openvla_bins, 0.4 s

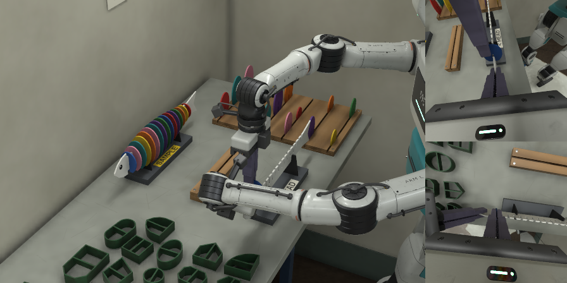R 92 104 1717, 0 84 55, 46 -49 74, 3. L 88 168 1703, 33 26 91, 89 25 -39, 3. Base. Camera 2007, 0 -84 -54

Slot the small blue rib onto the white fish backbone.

128 134 132 128 128 128 1 128 128 128 128 128 128 0 128 128 128
